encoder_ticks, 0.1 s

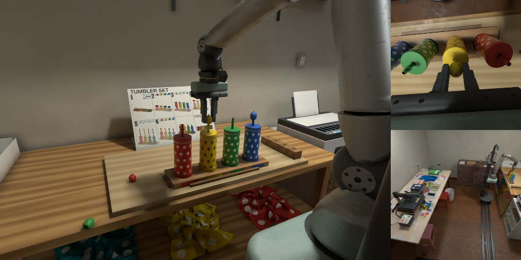R joints -13 10 3 109 -1 62 16, 457 116 222, -1 0 -100, 0 100 0, 23. Torso joints 467. Base. Camera -148 447 419, 86 -40 -33, -42 -91 1
1903,2157,2084,3291,2040,2749,2234,23,467,0,0,2048

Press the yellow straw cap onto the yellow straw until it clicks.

1904,2163,2084,3303,2040,2731,2234,0,467,0,0,2048
